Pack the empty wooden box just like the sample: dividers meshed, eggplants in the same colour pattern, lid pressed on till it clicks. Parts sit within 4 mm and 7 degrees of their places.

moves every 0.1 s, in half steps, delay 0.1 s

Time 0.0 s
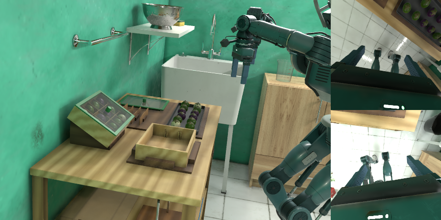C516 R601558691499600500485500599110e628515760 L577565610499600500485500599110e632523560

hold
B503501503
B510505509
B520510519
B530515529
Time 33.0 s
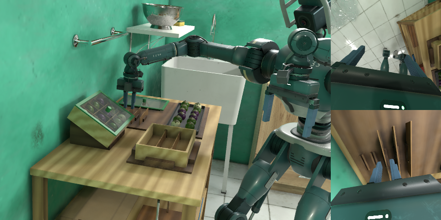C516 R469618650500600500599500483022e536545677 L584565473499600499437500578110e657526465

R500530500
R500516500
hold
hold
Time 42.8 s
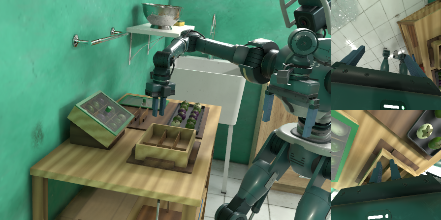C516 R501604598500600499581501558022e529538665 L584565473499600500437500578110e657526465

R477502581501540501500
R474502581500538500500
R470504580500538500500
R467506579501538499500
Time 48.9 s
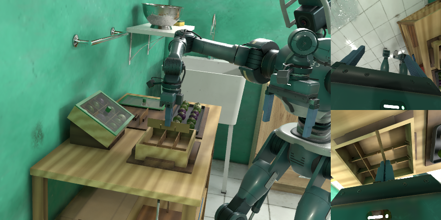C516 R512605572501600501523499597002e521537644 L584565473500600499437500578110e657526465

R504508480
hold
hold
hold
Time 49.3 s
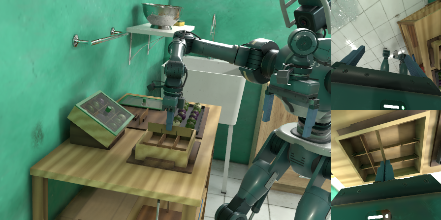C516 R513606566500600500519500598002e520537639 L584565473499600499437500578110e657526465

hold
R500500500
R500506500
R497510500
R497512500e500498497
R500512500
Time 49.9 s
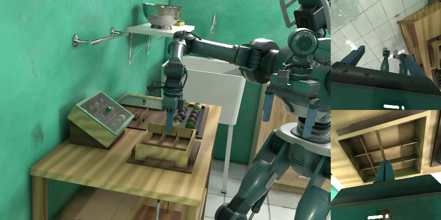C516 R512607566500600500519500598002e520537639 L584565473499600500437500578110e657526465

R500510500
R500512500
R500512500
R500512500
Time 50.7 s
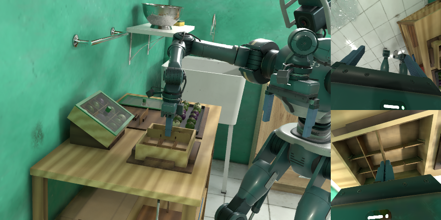C516 R512612566500600500519500598002e520539638 L584565473499600499437500578110e657526465

R500512500
R500512500
R500512500
R500512500
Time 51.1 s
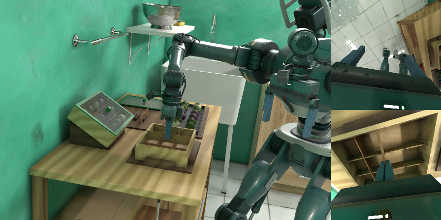C516 R512615566500600500519500598002e520540638 L584565473499600499437500578110e657526465

R501512501
R501512501
R500510500
R499510499
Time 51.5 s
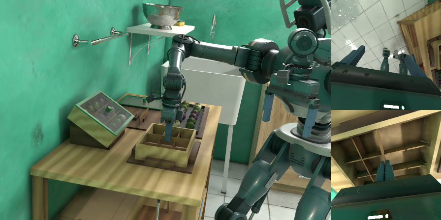C516 R512618567500600500519500598002e520541637 L584565473499600499437500578110e657526465

R500512500
R500512500
R500512500
R500510500
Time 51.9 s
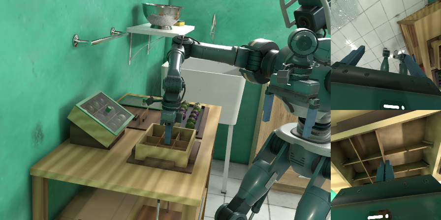C516 R512620566500600500519500598002e520542637 L584565473499600499437500578110e657526465

hold
R500500500
hold
hold
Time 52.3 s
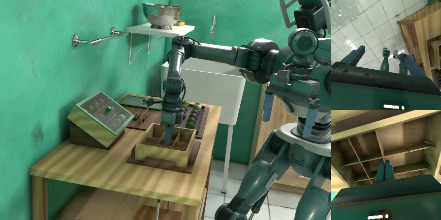C516 R512621566499600500519500598002e520542636 L584565473499600499437500578110e657526465

hold
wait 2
R501500501499500499520
hold
hold
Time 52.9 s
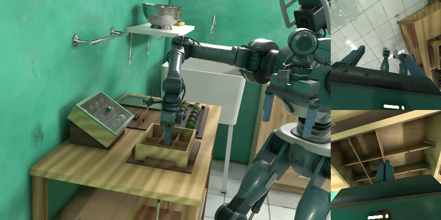C516 R512621566500600500519500598007e520542637 L584565473499600500437500578110e657526465

hold
R499492499
R499470499
R499446501500502500500
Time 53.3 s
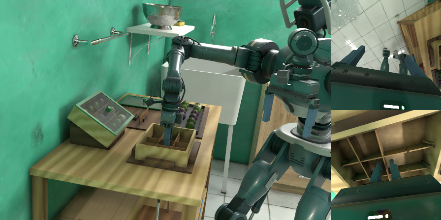C516 R512621567500600499519500598022e520542637 L584565473499600500437500578110e657526465

R498428507500510500500
R495428518501518501500
R489452538501528501500
R485478555500534500500
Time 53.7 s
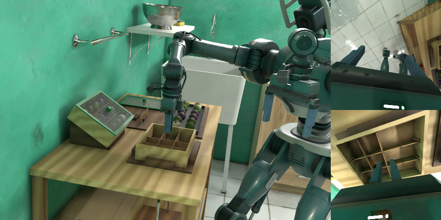C516 R512607568500600499526501597022e521537641 L584565473499600500437500578110e657526465

R481494567500538500500
R481498567500538500500
R481500567501540499500
R481500567501540499500
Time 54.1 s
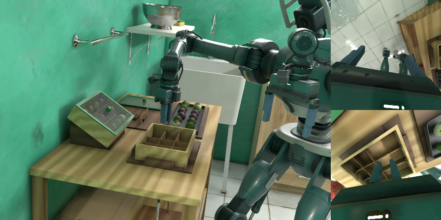C516 R508604581499600499550501587022e524538653 L584565473499600500437500578110e657526465

R481500567500538500500e524506555
R482500566500538500500e526504555
R481500567500538500500
R479500566501538501500
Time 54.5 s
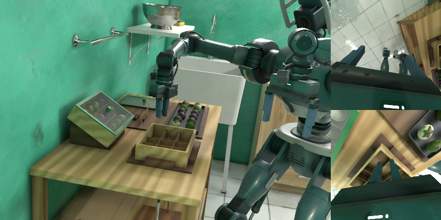C516 R505604595500600499573501569022e529539665 L584565473499600500437500578110e657526465

R479502566501538501500
R481502567501540499500
R479502566500540500500
R479502566500538500500
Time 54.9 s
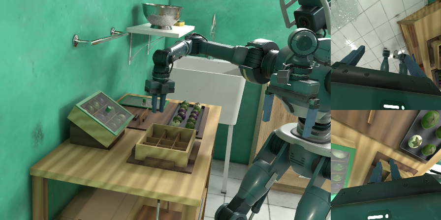C516 R501604609500600499589501545022e535543675 L584565473499600500437500578110e657526465

R478504564500538500500
R476506566500538500500
R475506567501538501500
R475506567503540500500
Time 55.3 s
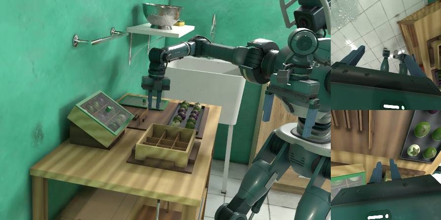C516 R496605623500600499598501519022e541546683 L584565473499600500437500578110e657526465

R475508564501540499500
R474508563500536500500
R474508560501526501500
R475508556501516501500
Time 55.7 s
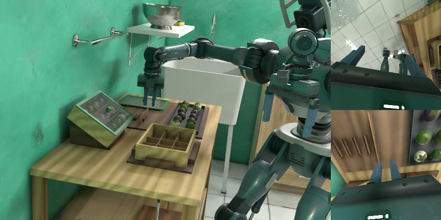C516 R492607635500600499600500494022e546548687 L584565473499600500437500578110e657526465

R480508543500508500500
R486508532
hold
hold
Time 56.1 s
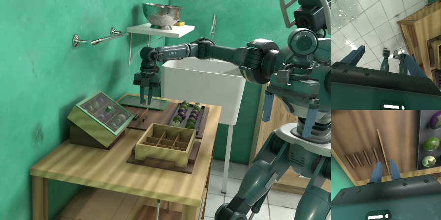C516 R487608646500600499598500482022e548549689 L584565473499600500437500578110e657526465

hold
hold
R500520500
R500542500
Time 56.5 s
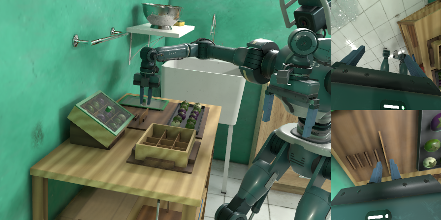C516 R486609647500600500598500483022e548549689 L584565473499600500437500578110e657526465

R500556500
R499554499
R500544500
R500532500
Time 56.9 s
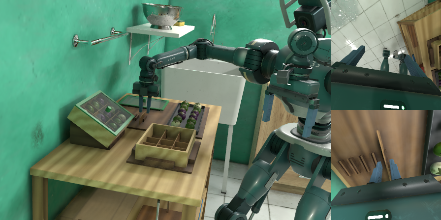C516 R486620647500600500599500483022e547549688 L584565473499600499437500578110e657526465

R500518500
hold
hold
hold
R500500500500498500478
